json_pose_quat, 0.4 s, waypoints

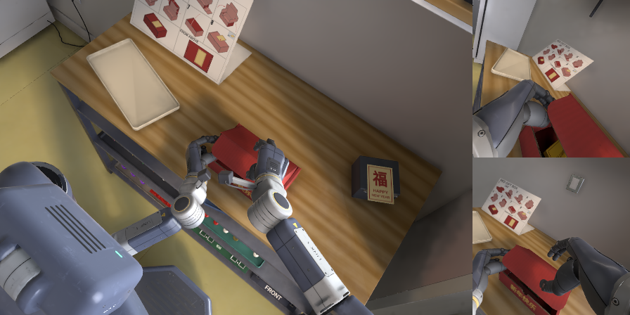R 494 -13 1028, 17 37 -91, 92 28 28, 51, tips 15 14 125, 24 80 125, 7 79 125, -10 40 66, -21 39 60. L 513 122 928, 94 -11 -33, -15 -99 -8, 0, tips 15 -40 124, 23 -53 125, 6 -52 125, -10 -43 56, -22 -42 51. Base. Camera 104 -196 1889, 38 23 -89, 65 -76 8
{"right": {"position": [0.494, -0.013, 1.028], "rotation": [0.040, -0.563, -0.800, -0.205], "gripper": 0.051, "thumb": [0.015, 0.014, 0.125], "index": [0.024, 0.080, 0.125], "middle": [0.007, 0.079, 0.125], "ring": [-0.010, 0.040, 0.066], "little": [-0.021, 0.039, 0.060]}, "left": {"position": [0.513, 0.122, 0.928], "rotation": [0.010, 0.812, -0.082, 0.578], "gripper": 0.000, "thumb": [0.015, -0.040, 0.124], "index": [0.023, -0.053, 0.125], "middle": [0.006, -0.052, 0.125], "ring": [-0.010, -0.043, 0.056], "little": [-0.022, -0.042, 0.051]}, "base": [0.000, 0.000, 0.000]}

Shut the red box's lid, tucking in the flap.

{"right": {"position": [0.501, 0.022, 1.029], "rotation": [0.010, -0.517, -0.838, -0.172], "gripper": 0.050, "thumb": [0.015, 0.014, 0.124], "ring": [-0.010, 0.041, 0.066]}, "left": {"position": [0.514, 0.123, 0.923], "rotation": [0.010, 0.817, -0.085, 0.571], "thumb": [0.015, -0.062, 0.115], "index": [0.021, -0.044, 0.122], "middle": [0.006, -0.047, 0.122], "ring": [-0.010, -0.044, 0.056], "little": [-0.021, -0.041, 0.052]}}
